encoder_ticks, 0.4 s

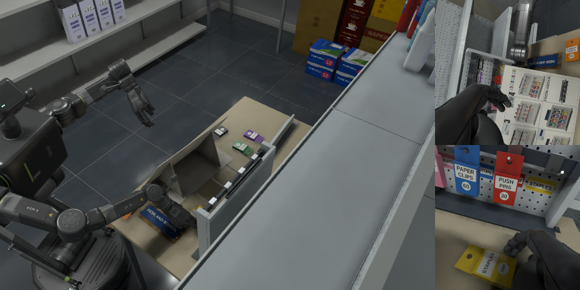R joints 79 -3 -88 54 35 -61 105, 661 99 18, 18 37 -91, 90 -44 0, 62, tips 15 8 124, 24 86 126, 6 85 125, -10 41 66, -21 39 59. L joints 94 72 -45 120 93 -91 -17, 414 310 340, 35 31 -89, -56 83 7, 64, tips 15 -7 124, 24 -86 125, 7 -86 126, -10 -40 66, -21 -39 60. Torso joints 231. Base. Camera 1029 -619 1279, -22 66 -71, 95 32 0
2947,2012,1046,2665,2445,1350,3246,62,15,8,124,24,86,126,6,85,125,-10,41,66,-21,39,59,3120,2864,1540,3418,3109,1012,1856,64,15,-7,124,24,-86,125,7,-86,126,-10,-40,66,-21,-39,60,231,0,0,2048

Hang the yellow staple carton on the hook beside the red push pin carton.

2946,2011,1046,2662,2446,1351,3244,53,15,14,124,24,82,126,6,80,126,-10,41,66,-21,39,59,3120,2863,1540,3416,3108,1012,1855,64,15,-7,124,24,-86,125,7,-86,126,-10,-40,66,-21,-40,59,231,0,0,2048
